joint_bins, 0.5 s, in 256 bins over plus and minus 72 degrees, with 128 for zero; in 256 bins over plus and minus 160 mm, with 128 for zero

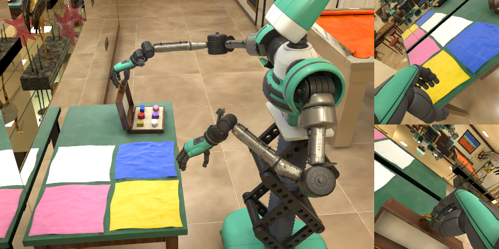R joints 74 46 -66 62 56 -46 23, 710 -364 1008, 20 -2 -98, 98 -7 20, 3, tips 15 37 124, 21 56 125, 4 56 125, -13 56 121, -28 52 110. L joints 6 45 -9 132 37 -81 29, 420 208 962, -1 -8 -100, -99 15 0, 56, tips 15 -11 125, 21 -82 125, 4 -82 125, -12 -83 121, -28 -85 109. Torso joints 316. Base. Camera 553 1288 1806, -8 -84 -53, -100 10 0

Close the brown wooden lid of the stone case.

122 146 126 157 118 131 148 0 128 128 128 128 128 128 128 128 128 129 129 128 128 128 128 128 128 128 128 128 128 128 149 128 128 128 128 128 128 128 128 128 128 128 128 128 128 128 128 128 128 128
